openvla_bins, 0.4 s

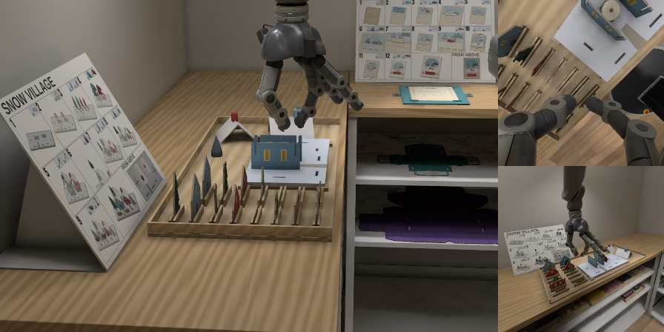R 79 -90 1483, 2 95 32, 87 -18 47, 12, tips 0 -18 176, 30 125 157, 0 17 178, -30 124 157. Base. Camera 531, -2 -95 -31

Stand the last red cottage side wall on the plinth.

130 157 84 127 184 149 21 128 128 128 128 128 128 128 128 128 128 128 128 128 128 128
